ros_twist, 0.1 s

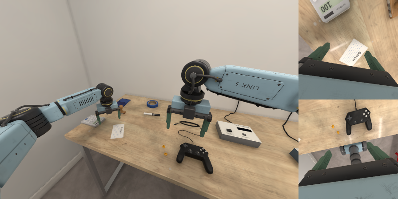R 422 9 215, 0 0 -100, 0 -100 0, 110. L 505 456 76, 4 8 -100, 76 -65 -2, 110. Camera 107 32 481, 84 32 -45, 35 -94 0

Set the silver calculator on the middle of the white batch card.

right_twist: {linear: {x: 0.000, y: 0.000, z: 0.000}, angular: {x: 0.00, y: 0.00, z: 0.00}}
right_gripper: {position: 0.110}
left_twist: {linear: {x: 0.012, y: 0.148, z: 0.004}, angular: {x: 0.12, y: -0.07, z: 0.64}}
left_gripper: {position: 0.110}
